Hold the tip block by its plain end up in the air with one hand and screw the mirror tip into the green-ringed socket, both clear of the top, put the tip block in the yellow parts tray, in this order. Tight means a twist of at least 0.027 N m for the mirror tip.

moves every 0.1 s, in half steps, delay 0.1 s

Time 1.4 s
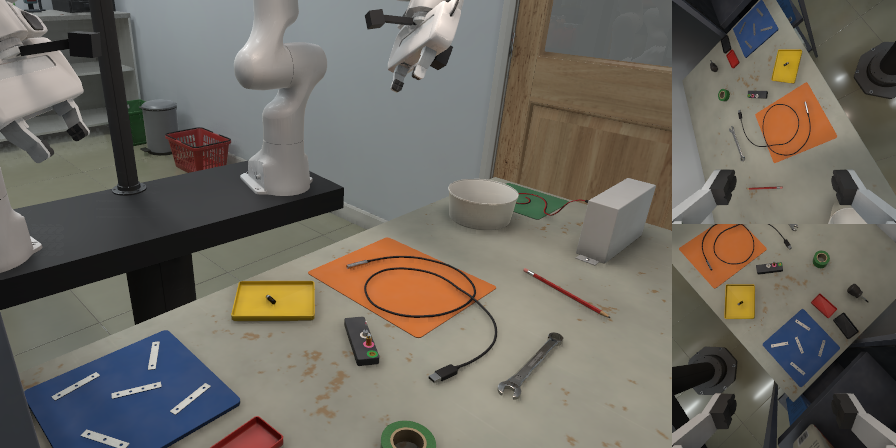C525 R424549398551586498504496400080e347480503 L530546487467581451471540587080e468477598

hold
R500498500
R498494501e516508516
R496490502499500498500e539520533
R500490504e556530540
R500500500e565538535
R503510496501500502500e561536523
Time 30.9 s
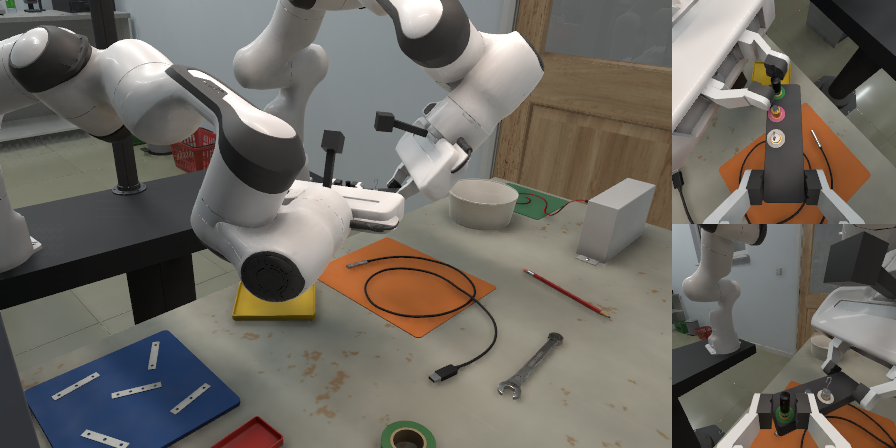C525 R506577447528499596596500472015e400546463 L524582450436577493489500599031e497507551

hold
hold
hold
R502500499500510500500 L498500505500490500500
R503498501500528500500 L495500516500472500500
R504496503500544500500 L489496529500456500500
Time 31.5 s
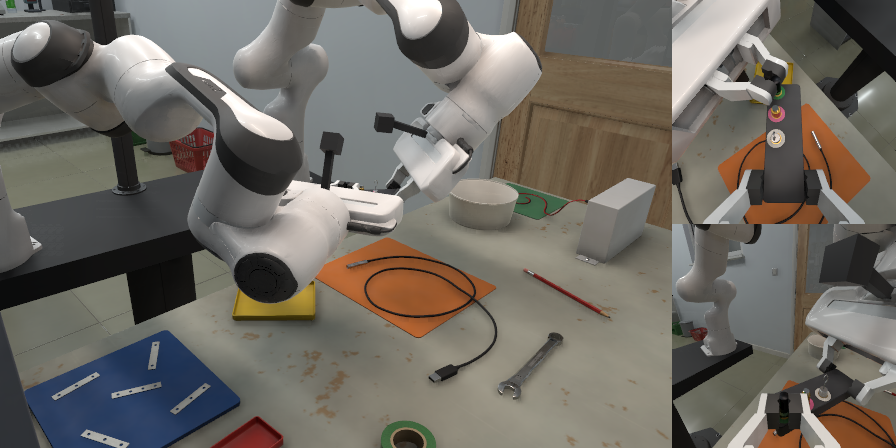C525 R506578447538498592592500462007e400540469 L524582452437576486478500598032e495503554

R504496503498556501500 L482496533502444499500
R504498503498564501500 L475498534501438497500
R503498505498570501500 L469498535499434498500
R502500504498574501500 L465500531502432499500
R502500504500574500500 L459500525502430499500
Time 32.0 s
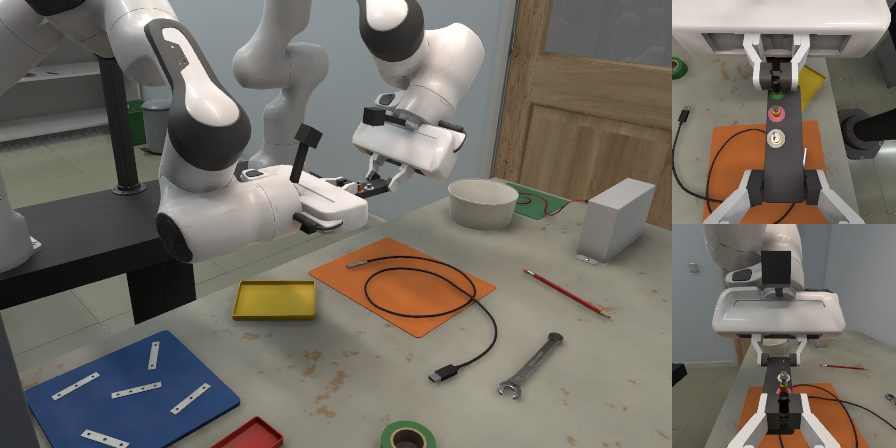C525 R507577446585498553553499415007e393515494 L517582461457576452425500566032e481486571

R503500501501568502500 L461500520502434499500
R504502503501556502500 L467502514500446500500
R503502501500540500500 L476502506500464500500
R501502502502520499500 L488502502500484500500
R502500499
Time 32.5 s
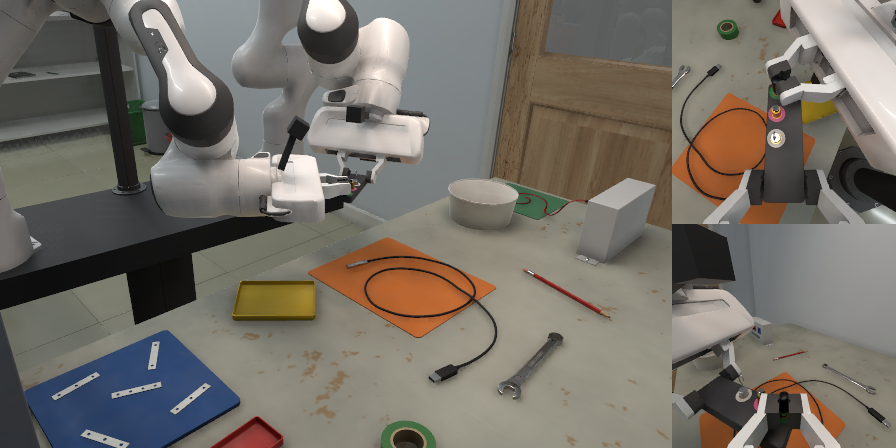C525 R506577447599499511511500401007e386507504 L510582465483577439404500528032e472481578

hold
R503498501
hold
R503498501500500500511
hold
hold
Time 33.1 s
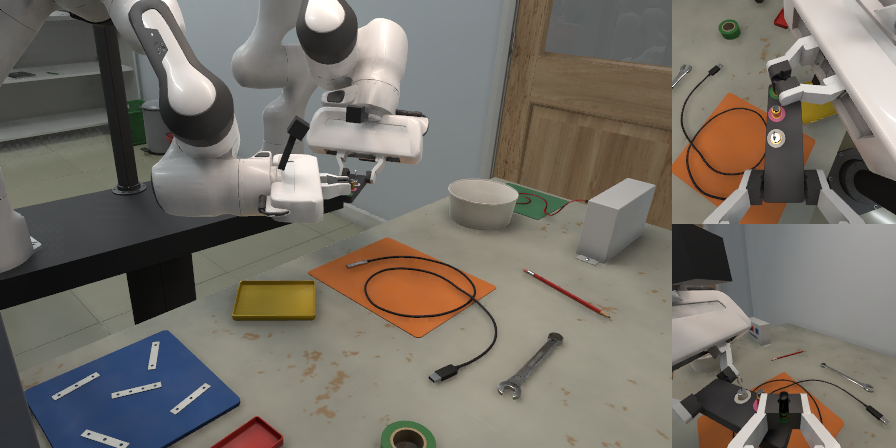C525 R507577447599499510510500401007e386507505 L510582464483577438404500527031e472481578

R501500502
hold
hold
hold
R500500500500484500500 L510500497500514500500
R500500500500466500500e515510469 L521500493500534500500
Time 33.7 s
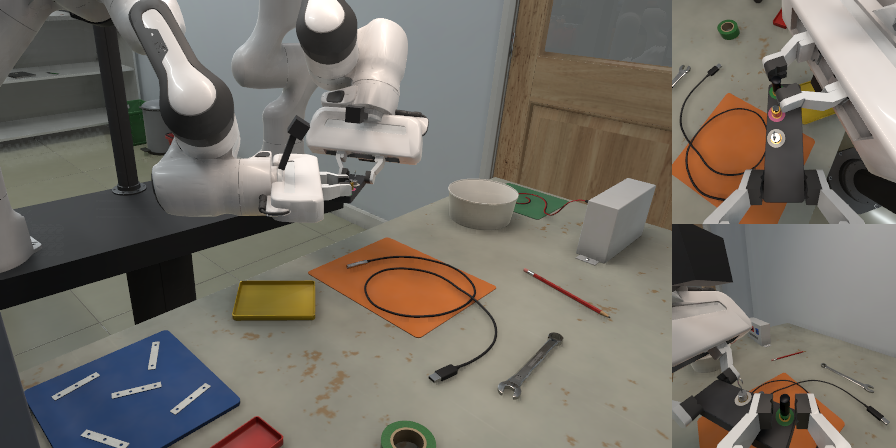C525 R507577447599499510510500401018e386507505 L510582464482577438404500528031e472481578

R503500496500448500500 L533502486501552502500
R500500500500434500500 L538500481501566502500
R497502499498428501500 L541498475501570502500
R495502498498426501500 L536500471499570503500
R496502497500428500500 L531500469498568501500
